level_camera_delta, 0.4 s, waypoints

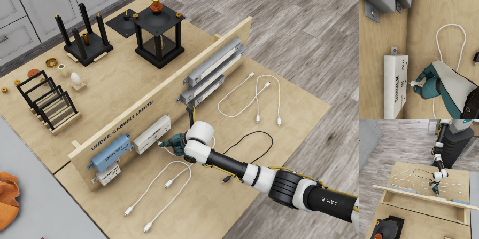R -63 999 573, -88 47 2, 44 81 39, 1, tips 15 35 124, 16 58 125, 6 45 63, -10 43 56, -22 42 51. Base. Camera 1058, 0 82 57, 100 0 0

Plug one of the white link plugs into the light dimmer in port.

R497500505500500500499t501510497i501491497m500500500r500500500l501499500 B500500500
